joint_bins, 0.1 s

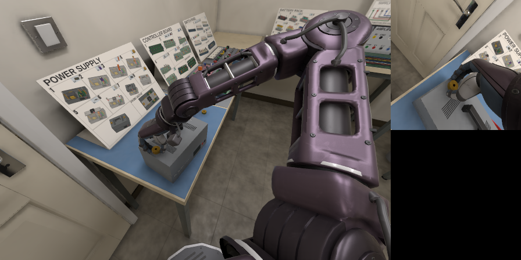R joints 130 49 -129 132 83 -37 36, 406 -78 130, -1 0 -100, 66 75 -1, 25, tips 13 21 105, 20 58 105, 6 58 105, -8 34 54, -18 33 49. Torso joints 598. Base. Head -31 46. Camera 120 -43 481, 60 -36 -72, -51 -86 0

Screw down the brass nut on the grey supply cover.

111 131 146 116 160 117 70 79 128 128 128 128 128 128 128 128 128 128 128 128 128 128 128 129 128 128 128 128 128
